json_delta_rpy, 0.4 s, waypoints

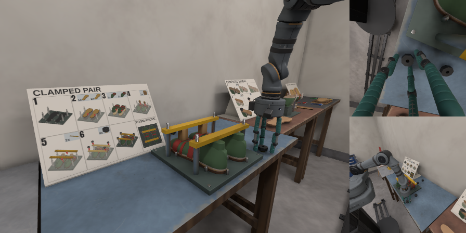R 403 -105 20, 0 0 -100, 44 90 0, 53. Base. Camera 147 557 311, 76 -60 -26, -62 -79 0

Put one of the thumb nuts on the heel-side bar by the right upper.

{"arm": {"position": {"x": 0.0, "y": 0.1, "z": 0.1}, "grip": 0.20}, "base": {"forward": -0.1, "left": 0.6, "turn_left": 0.0}}
